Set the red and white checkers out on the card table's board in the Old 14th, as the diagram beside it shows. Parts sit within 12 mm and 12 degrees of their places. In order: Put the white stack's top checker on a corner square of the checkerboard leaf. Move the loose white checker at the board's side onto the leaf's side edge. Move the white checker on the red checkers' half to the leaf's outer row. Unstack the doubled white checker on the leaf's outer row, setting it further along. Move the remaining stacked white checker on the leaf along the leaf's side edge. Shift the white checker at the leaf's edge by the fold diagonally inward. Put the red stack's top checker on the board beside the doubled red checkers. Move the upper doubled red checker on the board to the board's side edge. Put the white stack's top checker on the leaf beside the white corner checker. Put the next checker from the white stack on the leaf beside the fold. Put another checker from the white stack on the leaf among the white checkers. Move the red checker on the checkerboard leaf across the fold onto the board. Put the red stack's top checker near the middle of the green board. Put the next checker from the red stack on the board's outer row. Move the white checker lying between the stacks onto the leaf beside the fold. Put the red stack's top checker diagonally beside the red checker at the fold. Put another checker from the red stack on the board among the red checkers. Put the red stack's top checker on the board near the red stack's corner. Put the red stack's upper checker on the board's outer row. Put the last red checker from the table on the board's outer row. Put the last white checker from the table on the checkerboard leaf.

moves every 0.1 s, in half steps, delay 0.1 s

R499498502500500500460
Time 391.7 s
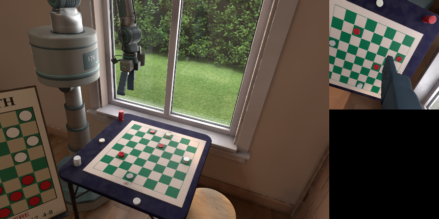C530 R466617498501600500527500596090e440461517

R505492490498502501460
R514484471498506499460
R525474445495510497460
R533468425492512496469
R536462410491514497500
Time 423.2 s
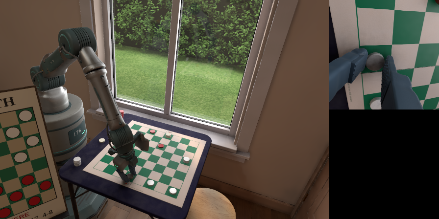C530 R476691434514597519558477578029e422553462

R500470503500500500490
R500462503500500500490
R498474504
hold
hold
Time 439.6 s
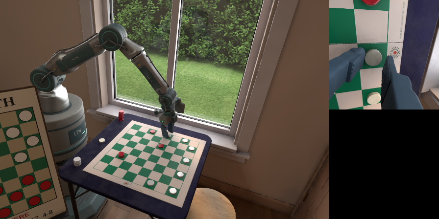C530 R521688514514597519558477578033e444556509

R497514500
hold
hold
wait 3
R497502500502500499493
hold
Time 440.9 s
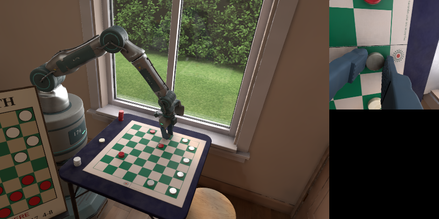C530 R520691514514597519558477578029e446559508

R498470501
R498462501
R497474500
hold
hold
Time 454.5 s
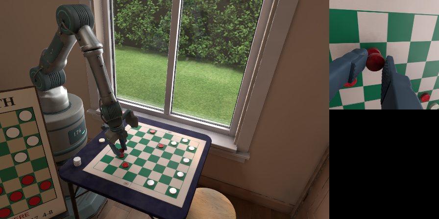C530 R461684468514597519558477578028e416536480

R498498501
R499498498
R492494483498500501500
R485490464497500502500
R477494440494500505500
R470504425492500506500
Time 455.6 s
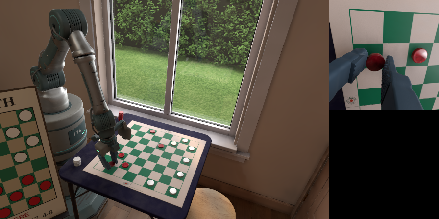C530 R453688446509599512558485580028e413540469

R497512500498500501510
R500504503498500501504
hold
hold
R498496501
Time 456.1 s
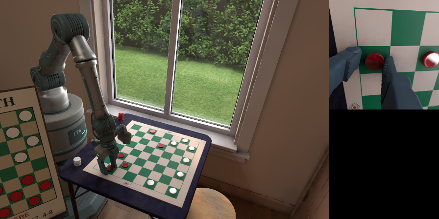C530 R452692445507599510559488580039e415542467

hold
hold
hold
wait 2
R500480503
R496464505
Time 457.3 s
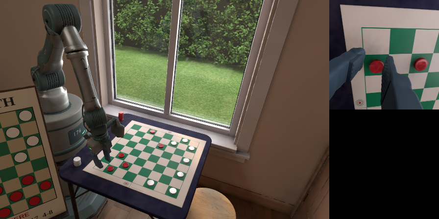C530 R443683446509599512558485580033e406535470

R409484516508500497500
R412488516506500498500
R415492514506500498500
R430498513
R447504510503500498500
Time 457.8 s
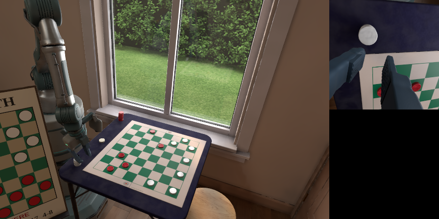C530 R420680449513598517557478579033e392529468

R472504506
hold
hold
hold
R498512501
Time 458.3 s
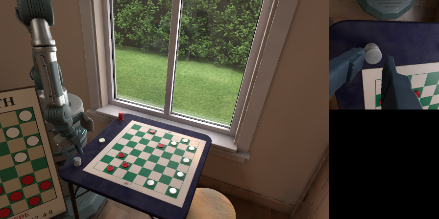C530 R413681451514597519557476578033e388528467

R497524502
R497524502
R497514502
R497506502
hold
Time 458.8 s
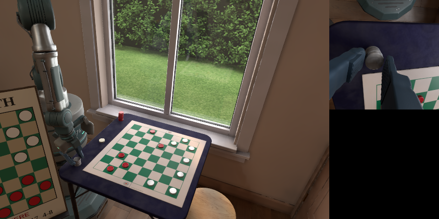C530 R413686451514597519557476578033e390531463

hold
R501498502498500501492
hold
R500498503500500500500
hold
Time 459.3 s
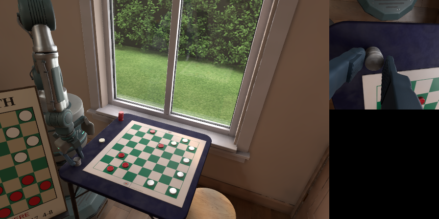C530 R413686451514597518557477579032e390532463

R498494501500500500490
R498476501500500500490
R498460501500500500490
R497468502
hold
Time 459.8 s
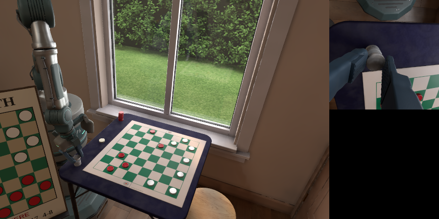C530 R413682450514597519557477579029e388529466

R500498503
hold
hold
hold
R520494497
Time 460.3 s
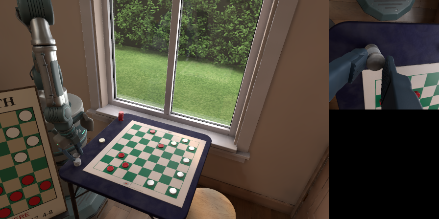C530 R413681451514597519557477578029e388528467

R545490493498500501500
R570492489
R586494487497500500500
R596496485497500500500
R600498487497500500500
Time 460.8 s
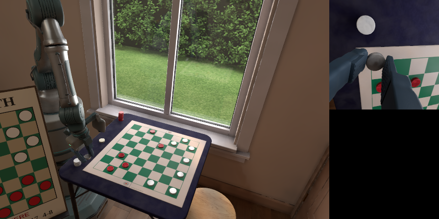C530 R429679448512598518558478579029e395529469

R602500486497500500500
R604502484498500501500
R602502483497500500500
R602502483496500501500
R601502484
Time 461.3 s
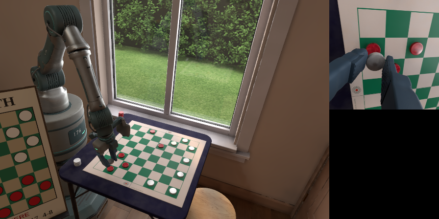C530 R456680443511598516558481579029e409536470

R601504484497500500500
R602506483497500500500
R604508485497502500500
R602508486497500500500
R601508484496500501500
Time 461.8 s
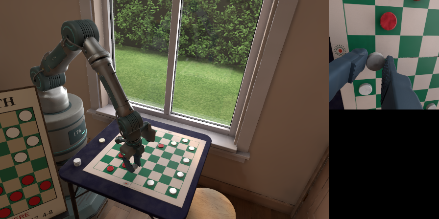C530 R483683439509599514559484579029e423548470

R601510484
R599514486497500500500
R592516486497500500500
R580518487497500500500
R560520490
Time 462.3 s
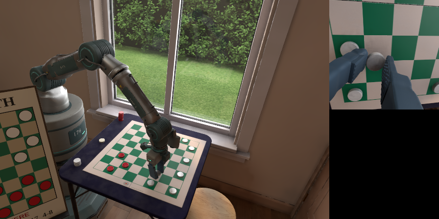C530 R509687435507599511559487580029e436565469

R538522494497500500500
R519516498
R506510501499500498510
R498502501499500498504
hold
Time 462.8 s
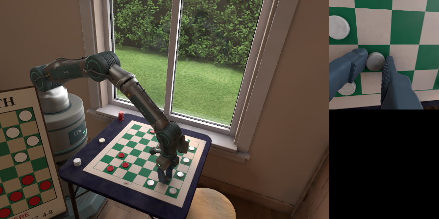C530 R516691433507599510559488580030e442576468

hold
hold
hold
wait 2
R500480503
R495464506
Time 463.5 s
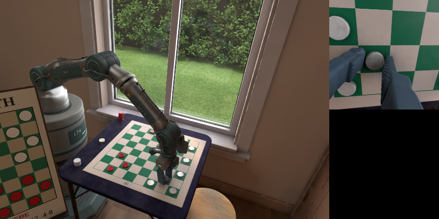C530 R516691433507599510559488580033e442576468

R469462508502500499500
R437476512
R409482515503500498500
R397486520
R392488519503500498500
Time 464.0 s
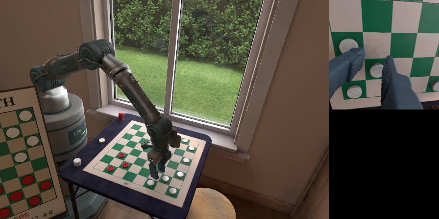C530 R505685436508599511558486580033e435563469

R392490519
R390492520503500500500
R391492522503500500500
R392492519504500499500
R392492519
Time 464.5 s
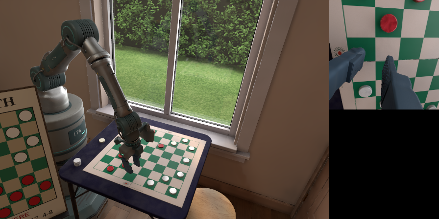C530 R477683440510599513558483580033e421546470

R392494519502500499500
R392494519502500499500
R390494520504500499500
R392496519
R392498520503500500500
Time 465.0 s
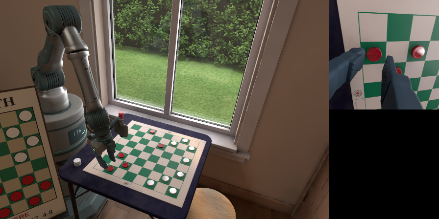C530 R448682445513598516558480579033e407536469

R392498520503500500500
R395498520502500499500
R402500520502500499500
R419504516503500500500
R440506511
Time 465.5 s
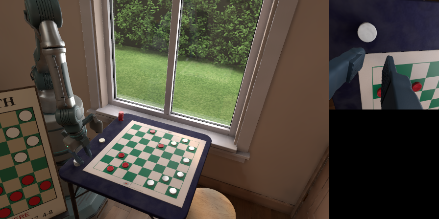C530 R421682449514597518558477579033e393530467

R468506504
R488502504
hold
R500498503500500500500
hold
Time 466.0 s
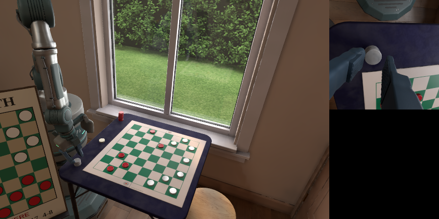C530 R413683451514597519558477578033e389530465

hold
R498510501
R497524502
R497524502
R498516501
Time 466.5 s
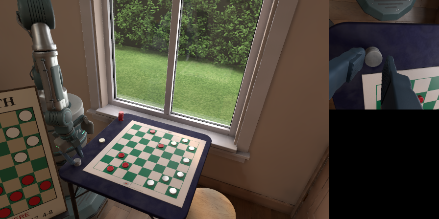C530 R412686451514597519558476578033e390532463

hold
hold
hold
R500498503500500500492
hold
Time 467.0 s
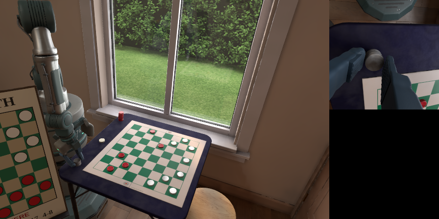C530 R412688451514597519558477578033e391533461

hold
hold
R497486502500500500490
R497466502500500500490
R497462502499500498490
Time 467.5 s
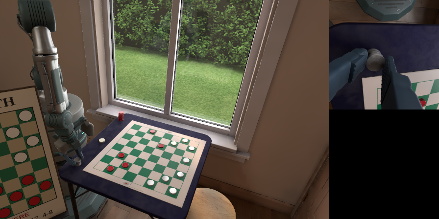C530 R412686451514597519558476578029e391533461

R498478501
R498494501500500500500
hold
R500498503
hold
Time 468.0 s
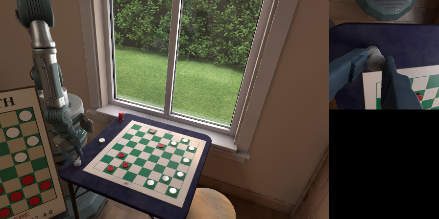C530 R412683451514597519558476578028e388529465

hold
R520492500
R543488497498500501500
R568490493497500502500
R584494494497500502500
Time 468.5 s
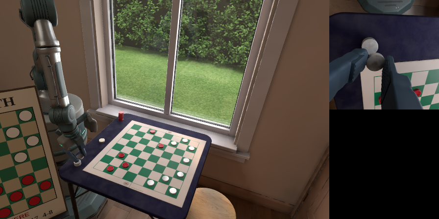C530 R418681450513597518558478578028e391529467

R595496493
R600498492497500500500
R600500489496500501500
R600500489
R601502491497500500500
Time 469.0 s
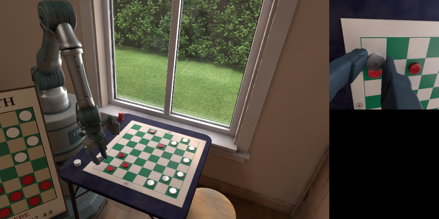C530 R444682448510598515558481579028e404533470

R601502491496500501500
R600506492
R598506491496500501500
R598510491
R598512491497500500500
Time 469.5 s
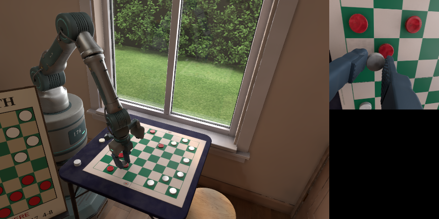C530 R470683445509599513559485580028e418542472

R591516491496500501500
R580518493
R558522497497500500500
R536522498
R517516500
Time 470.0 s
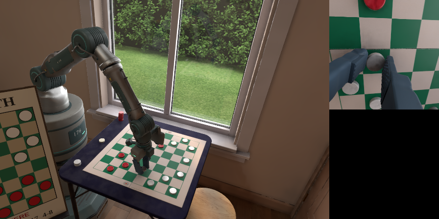C530 R491689443507599511559487580028e430554472

R506510501499500498510
R498504501499500498505
hold
R498498501500500500500
R498498501
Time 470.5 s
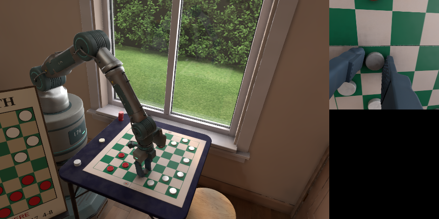C530 R492691443508599510559487580034e432557471

hold
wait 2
R500480503
R494464505
R469462508
R439474508502500499500
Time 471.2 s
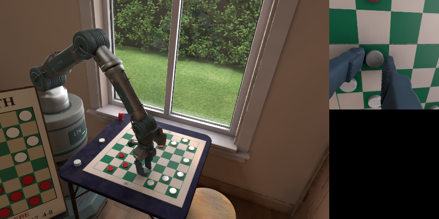C530 R492688443508599510559487580034e431555472

R413484510503500498500
R398488511503500498500
R391490512503500498500
R391492512503500498500
R392494513504500499500
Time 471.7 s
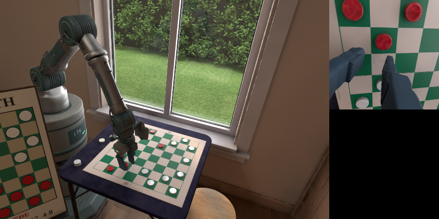C530 R470684445510599512558484580034e419543472

R392494514504500499500
R392496514504500499500
R394496513
R394498513502500499500
R393498514503500498500
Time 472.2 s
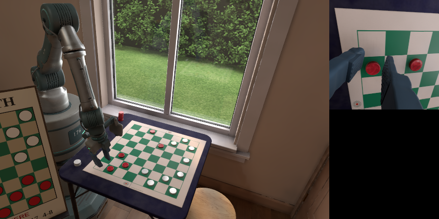C530 R442683448512598515558480579034e405534469

R394500513504500499500
R403502511504500499500
R422508510
R440510508
R466506506
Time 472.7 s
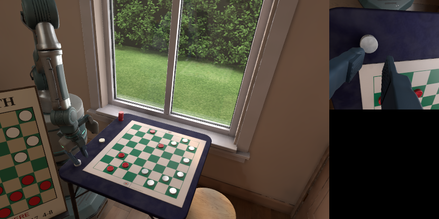C530 R416684450514597518558477578034e391531465

hold
hold
R501498502500500500500
hold
hold
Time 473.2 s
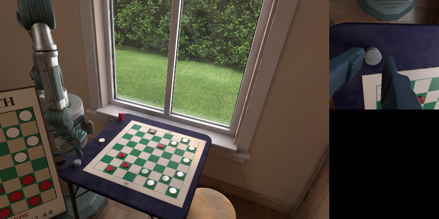C530 R412685451514597518558477578034e390531463

R498512501
R498524501
R498524501
R498514501
R498506501
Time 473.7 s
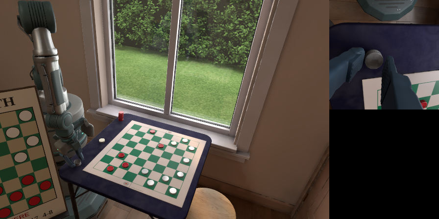C530 R412689451514597519558477578034e391534460

hold
hold
R500498503500500500492
hold
hold
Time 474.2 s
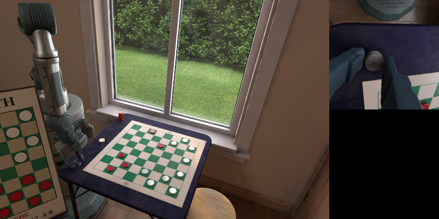C530 R412690451514597519558477578033e392535459

hold
R498494501500500500490
R498476501500500500490
R498460501500500500490
R498468504
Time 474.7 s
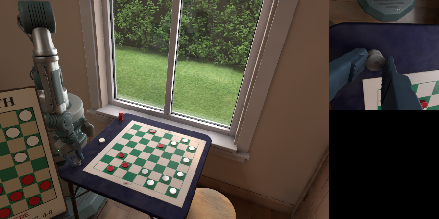C530 R412687451514597519558477578029e391534461

hold
hold
hold
R520492507
R545488513
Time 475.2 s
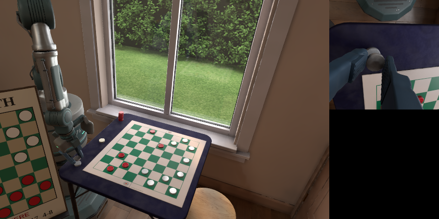C530 R412685451514597519558477578029e390531464

R574488521498500501500
R592490525497500500500
R604492526497500500500
R608494528497500500500
R609496530498500501500
